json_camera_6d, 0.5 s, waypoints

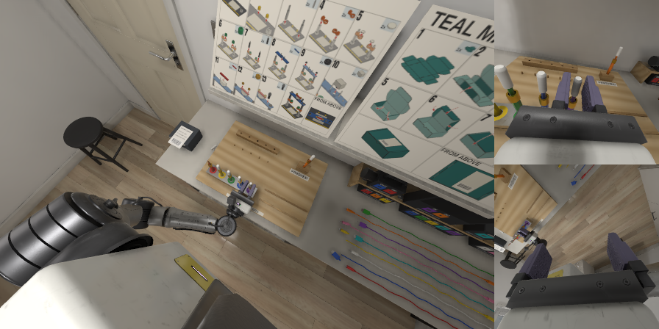R 348 212 151, 0 36 93, 50 81 -32, 94. L 11 86 664, 49 -81 31, 87 46 -18, 22. Base. Head 37 69. Camera 813, 0 -36 -93
{"right": {"position": [0.348, 0.212, 0.151], "rotation": [0.866, -0.466, 0.180, 0.499, 0.807, -0.316], "gripper": 0.094}, "left": {"position": [0.011, 0.086, 0.664], "rotation": [-0.005, -0.359, -0.933, 0.872, 0.456, -0.180], "gripper": 0.022}, "base": [0.000, 0.000, 0.000], "head": [0.645, 1.201]}

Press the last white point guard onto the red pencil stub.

{"right": {"position": [0.348, 0.212, 0.151], "rotation": [0.867, -0.466, 0.180, 0.499, 0.807, -0.316], "gripper": 0.094}, "left": {"position": [-0.011, 0.042, 0.619], "rotation": [0.108, -0.480, -0.871, 0.870, 0.469, -0.150], "gripper": 0.022}, "base": [0.000, 0.000, 0.000], "head": [0.644, 1.200]}
